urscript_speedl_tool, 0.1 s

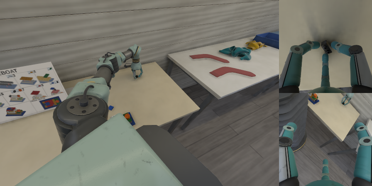R 394 299 21, -58 56 59, 73 2 69, 142, tips 0 -82 147, 71 41 147, -71 41 147. L -30 552 694, 0 100 0, -65 0 76, 33, tips 0 25 147, 21 -12 146, -21 -13 146. Base. Camera 573, 0 75 66, 100 0 0

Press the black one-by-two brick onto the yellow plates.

speedl(in_tool([0.000, 0.000, 0.000, 0.00, 0.00, 0.00]), a=5) # right
rq_move(0) # right
set_thumb([0.000, 0.000, 0.000]) # right
set_index([0.000, 0.000, 0.000]) # right
set_middle([0.000, 0.000, 0.000]) # right
speedl(in_tool([0.000, 0.000, 0.000, 0.00, 0.00, 0.00]), a=5) # left
rq_move(197) # left
set_thumb([0.000, -0.021, 0.000]) # left
set_index([-0.017, 0.011, -0.001]) # left
set_middle([0.017, 0.011, 0.000]) # left
set_base([0.000, 0.000, 0.00])
